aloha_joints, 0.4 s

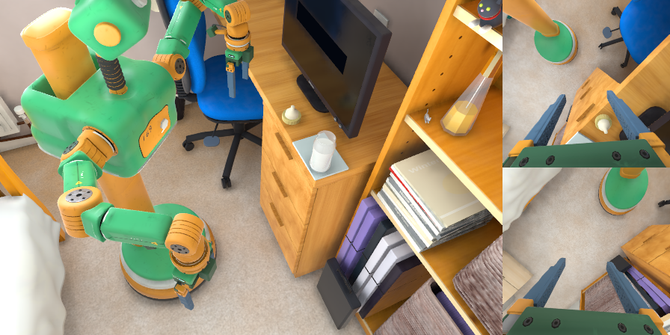R joints 124 44 -121 61 114 -97 12, 419 -297 871, 0 0 -100, 0 100 0, 80. L joints 16 118 10 122 -52 97 -147, 239 280 898, 0 0 -100, 0 100 0, 80. Torso joints 623. Camera 630 -510 1650, -24 55 -80, 91 41 0
[0.286, 2.058, 0.176, 2.131, -0.912, 1.694, -2.568, 1.00, 2.167, 0.762, -2.108, 1.066, 1.985, -1.688, 0.214, 1.00, 0.623]

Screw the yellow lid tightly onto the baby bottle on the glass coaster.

[0.280, 2.075, 0.193, 2.109, -0.894, 1.705, -2.580, 1.00, 2.178, 0.750, -2.108, 1.044, 1.991, -1.706, 0.204, 1.00, 0.600]
